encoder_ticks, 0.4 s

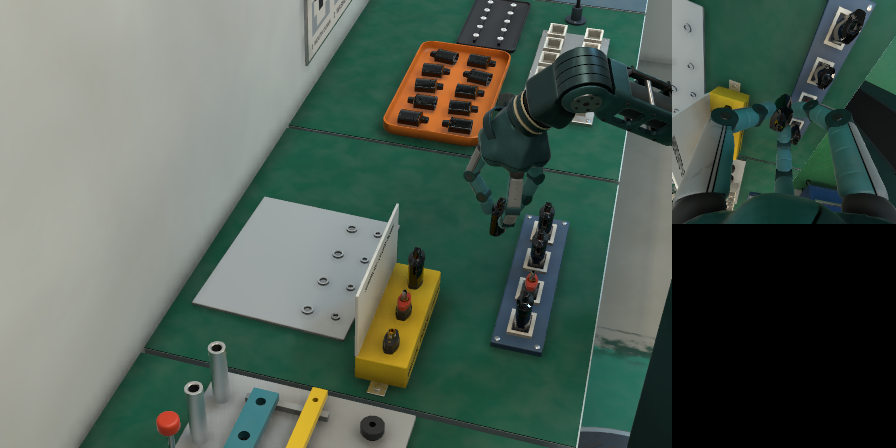R joints -80 -21 140 -29 -87 -141, 171 201 129, 3 2 -100, -82 -57 -4, 21, tips 0 -20 152, 15 9 152, -16 9 152. Torso joints 759. Base. Camera -737 895 979, 71 -34 -62, -43 -90 0
1132,1811,3636,1720,1059,446,21,0,-20,152,15,9,152,-16,9,152,759,0,0,2048

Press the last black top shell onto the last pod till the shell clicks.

942,1698,3599,1689,1172,548,6,0,-11,149,8,1,148,-9,1,148,759,0,0,2048
